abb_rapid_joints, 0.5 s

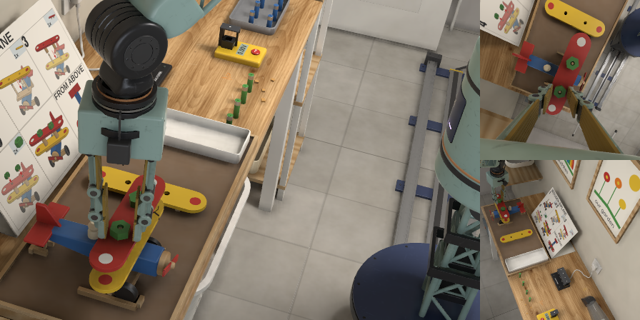R joints -48 56 71 0 53 124, 669 721 185, 0 0 -100, -97 -24 0, 42. Torso joints 210. Camera 352 1591 1076, 13 -77 -63, -96 -25 12
MoveAbsJ [-48.5,55.5,71.2,-0.1,53.4,124.3], vmax, fine, tool0;
g_MoveTo 41.6;
Set_torso [209.6];

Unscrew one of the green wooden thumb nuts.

MoveAbsJ [-48.5,55.6,71.2,0.0,53.5,124.7], vmax, fine, tool0;
g_MoveTo 23.7;
